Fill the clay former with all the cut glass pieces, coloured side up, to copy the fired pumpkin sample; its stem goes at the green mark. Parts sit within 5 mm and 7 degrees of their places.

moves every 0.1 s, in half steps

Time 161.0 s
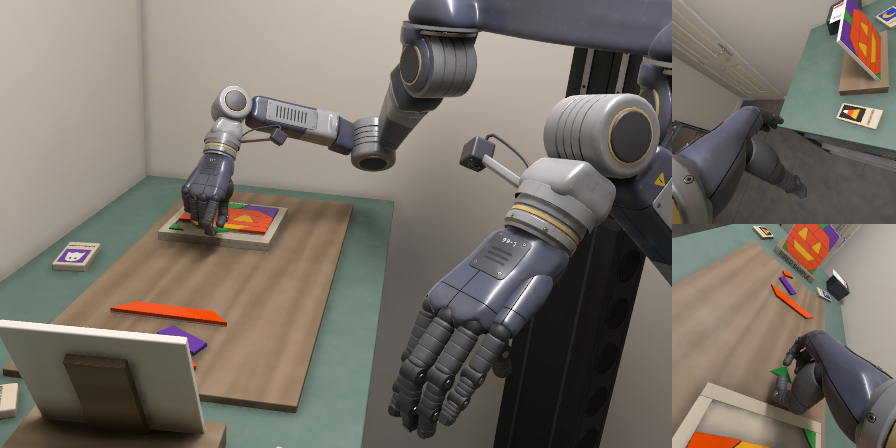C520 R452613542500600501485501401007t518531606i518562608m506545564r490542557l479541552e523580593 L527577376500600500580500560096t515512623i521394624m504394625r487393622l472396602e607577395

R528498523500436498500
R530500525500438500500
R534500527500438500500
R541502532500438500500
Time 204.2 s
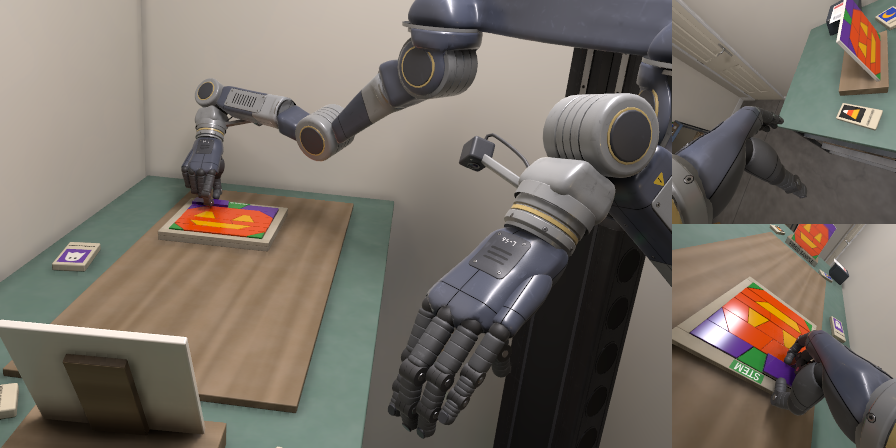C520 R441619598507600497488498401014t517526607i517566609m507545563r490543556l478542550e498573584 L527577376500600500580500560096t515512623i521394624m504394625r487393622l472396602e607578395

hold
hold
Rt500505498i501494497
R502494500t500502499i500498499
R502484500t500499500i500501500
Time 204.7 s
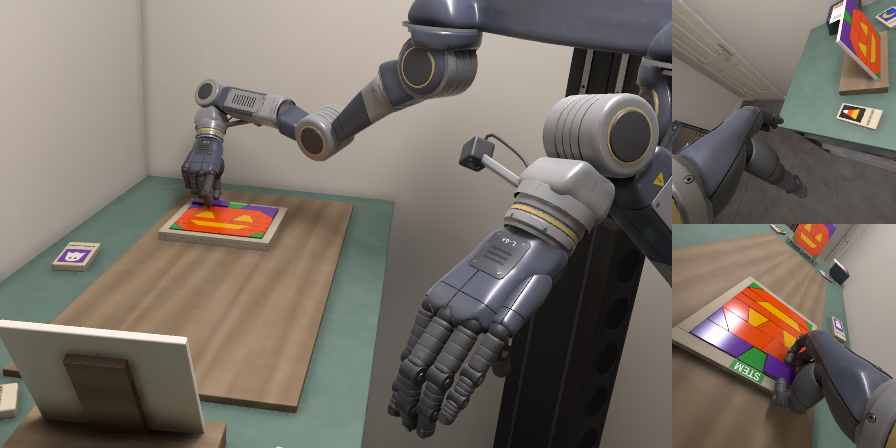C520 R440619598507600497488498401014t517526607i517566609m507545563r490543556l478542550e498573584 L527577376500600500580500560096t515512623i521394624m504394625r487393622l472396602e607578395

R504472496500502500500t500497500i500502500
R508450481500510500500t500496501i500504500
R512434461500522500500t499494500i499507499m500499504r500499502l500499501e536532501
R518436435500530500500t499496499m500499507r500498506l501498505e553546497
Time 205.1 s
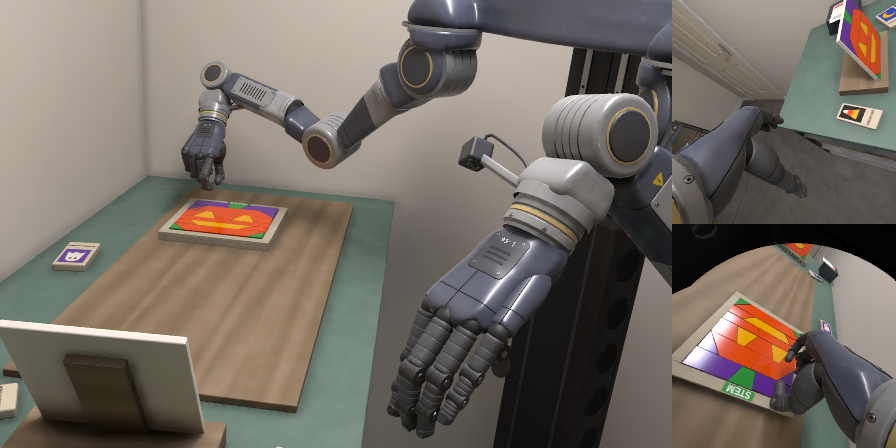C520 R442608592506600497477499403022t517521607i517571608m507544565r490543556l478542551e502577584 L527577376500600500580500560096t515512623i521394624m504394625r487393622l472396602e607578395

R524448414500536500500m500498507r500498504l500498504e549558474
R525458398498538500500m500500506r500497504l501498506e547560464
R526466386498536500500m500500504r500498504l500500503e544556458
R529472378498530500500l500500503e533550449
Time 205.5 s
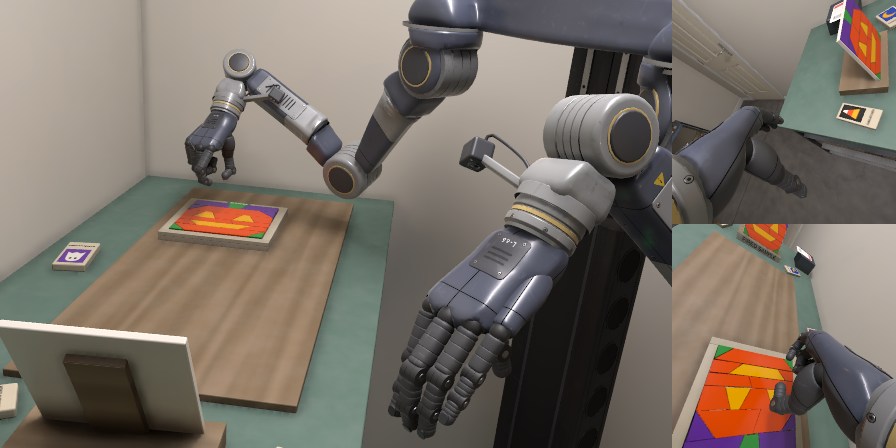C520 R447599569505600496452499412024t516520606i516574608m507543573r490539563l478539557e512589577 L527578376500600500580500560096t515512623i521394624m504394625r487393622l472396602e607578395

R529476378498524500500m500500502l500500502e530540455
R529482378498518500500r500500502e525530464
R527486378498514500500e517526463
R527488376498508500500l501500501
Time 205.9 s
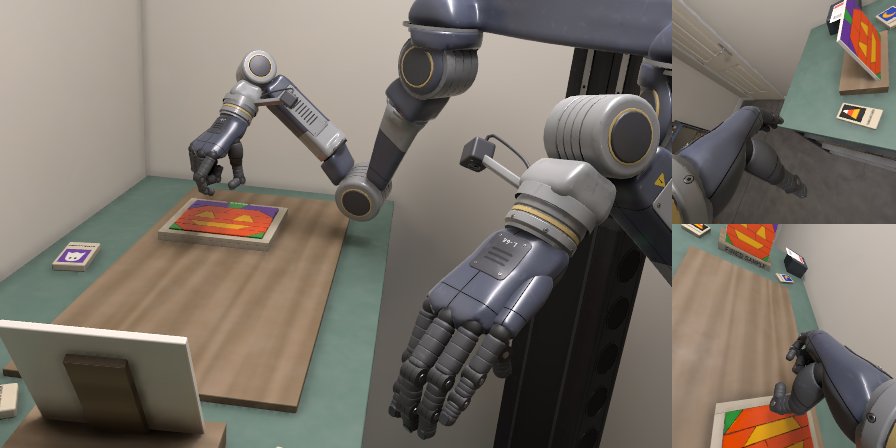C520 R453595542504600495441499419024t516520606i516574608m507543574r490539565l478539559e518597568 L527578376500600500580500560096t515512623i521394624m504394625r487393622l472396602e607578395

R529492376498504500500r500501501
R526496392
R522498416
R513498449
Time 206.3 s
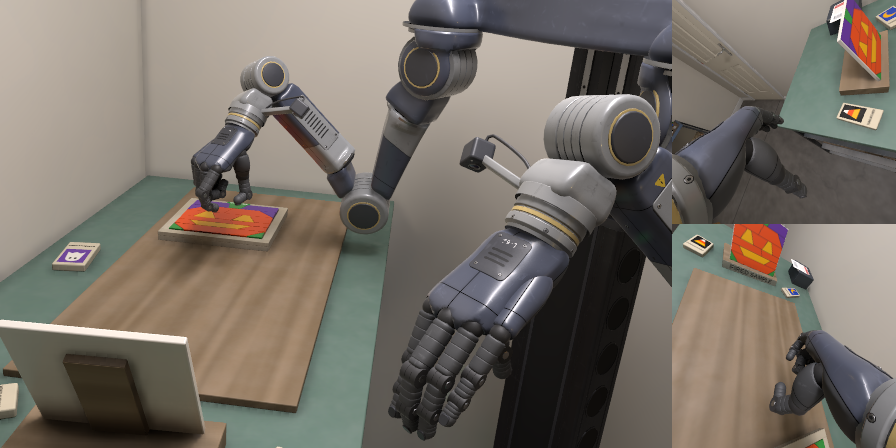C520 R459595520504600495440499420024t516520606i516574608m507543574r490540566l479539559e519600560 L527578375500600500580500560096t515512623i521394624m504394625r487393622l472396602e607578395

R506500480
hold
hold
hold
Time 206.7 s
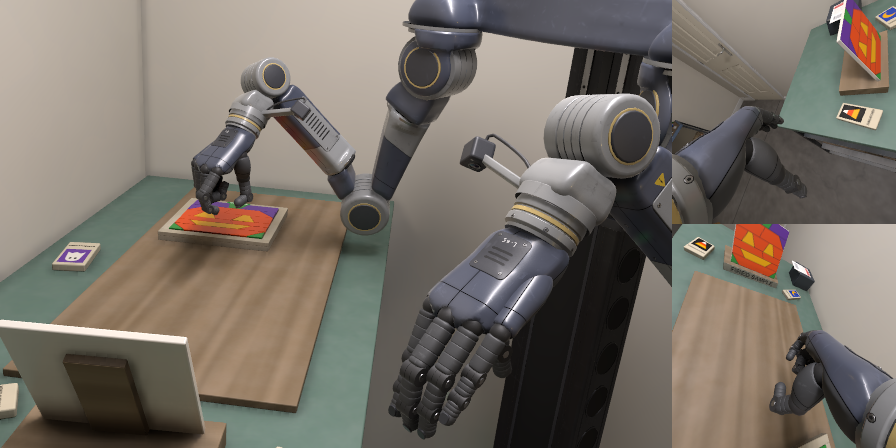C520 R459595519504600495440498420024t516520606i516574608m507543574r490540566l479539559e519600559 L527578376500600500580500560096t515512623i521394624m504394625r487393622l472396602e607578395

hold
hold
R502500504
hold
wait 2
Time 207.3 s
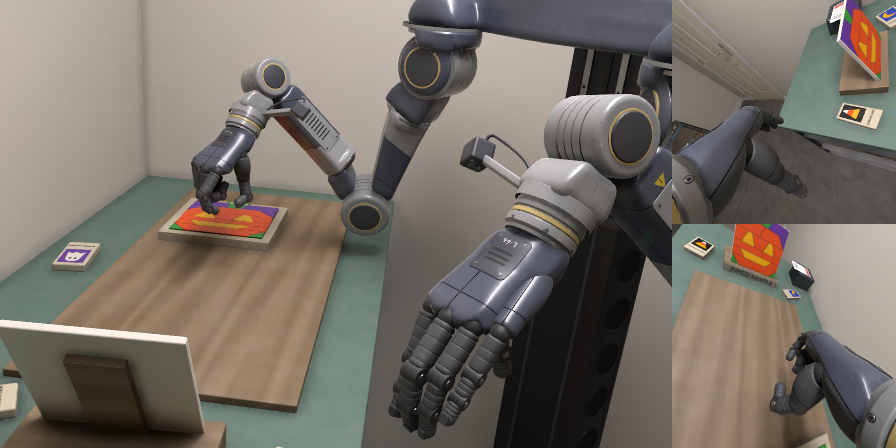C520 R459595519504600495440498420024t516520606i516574608m507543574r490540566l479539559e519601559 L527578376500600500580500560096t515512623i521394624m504394625r487393622l472396602e607578395

hold
hold
hold
hold
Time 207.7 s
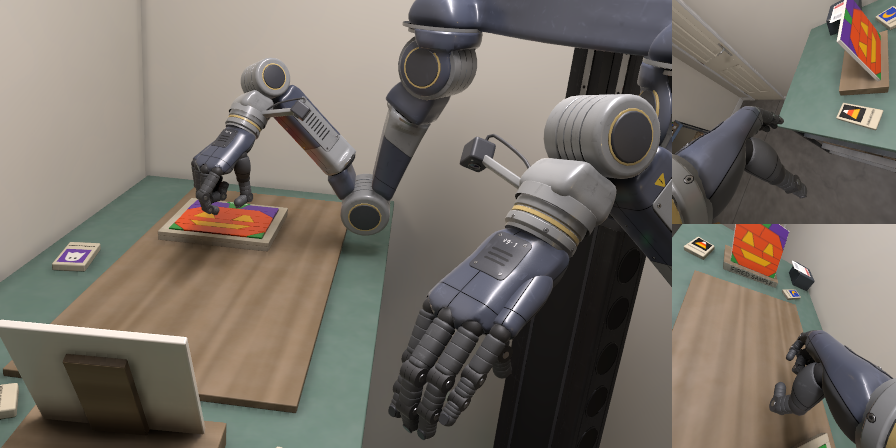C520 R459595519504600495440498420024t516520606i516574608m507543574r490540566l479539559e519601559 L527578376500600500580500560096t515512623i521394624m504394625r487393622l472396602e607578395

hold
hold
hold
hold
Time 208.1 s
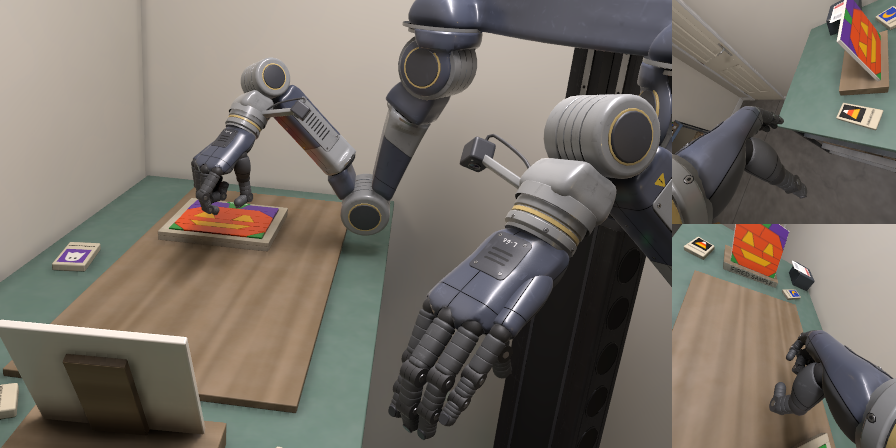C520 R459595519504600495440498420024t516520606i516574608m507543574r490540566l479539559e519601559 L527578376500600500580500560096t515512623i521394624m504394625r487393622l472396602e607578395

done
